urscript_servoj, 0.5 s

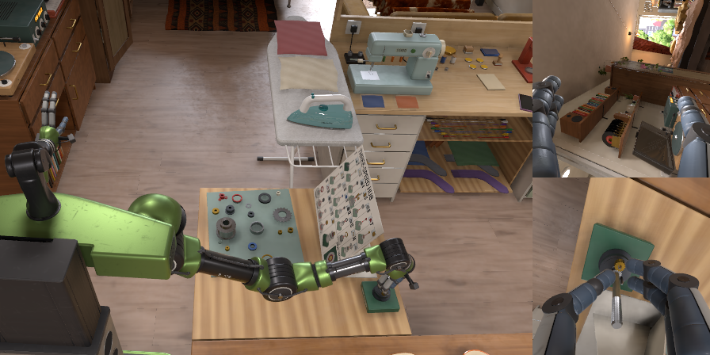R joints 80 51 58 14 -75 160, 230 -913 863, -1 5 -100, -52 86 5, 12, tips 0 -15 145, 12 14 147, -12 14 147. L joints 0 18 138 0 -87 0, 642 220 1176, 95 0 32, 32 0 -95, 126, tips 0 75 145, 12 -74 147, -12 -74 147. Torso joints 476. Base. Camera -622 -440 2203, 70 -3 -71, 3 -100 7
servoj([1.3947, 0.8942, 1.0149, 0.2401, -1.3015, 2.7903]) # right
rq_move(231) # right
set_thumb([0.000, -0.015, 0.145]) # right
set_index([0.012, 0.014, 0.147]) # right
set_middle([-0.012, 0.014, 0.147]) # right
servoj([0.0040, 0.3163, 2.4077, 0.0050, -1.5234, -0.0007]) # left
rq_move(0) # left
set_thumb([0.000, 0.075, 0.145]) # left
set_index([0.012, -0.074, 0.147]) # left
set_middle([-0.012, -0.074, 0.147]) # left
set_torso([0.476])
set_base([0.000, 0.000, 0.0000])

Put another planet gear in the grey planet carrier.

servoj([1.4012, 0.8830, 1.2606, 0.3172, -1.5566, 2.7424]) # right
rq_move(220) # right
set_thumb([0.000, -0.017, 0.145]) # right
set_index([0.012, 0.017, 0.147]) # right
set_middle([-0.012, 0.017, 0.147]) # right
servoj([0.0043, 0.3168, 2.4077, 0.0057, -1.5245, -0.0001]) # left
set_base([0.000, 0.000, 0.0005])
